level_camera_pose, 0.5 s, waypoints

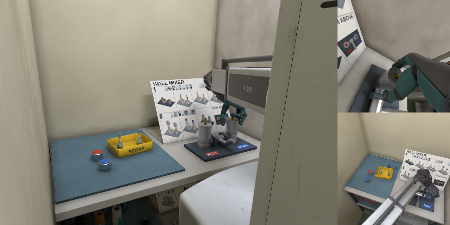R 291 332 1000, 0 100 -1, 97 1 25, 68, tips 15 6 122, 24 89 123, 6 89 123, -8 29 73, -18 31 66. Base. Camera 433, 1 28 96, 100 -2 0
R573583500500600499597501525068t500500500i500500500m500500500r500500500l500500500 B500500500

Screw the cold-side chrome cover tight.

R573583500500600500530500595068t500499500i500499501r499502505l500501504
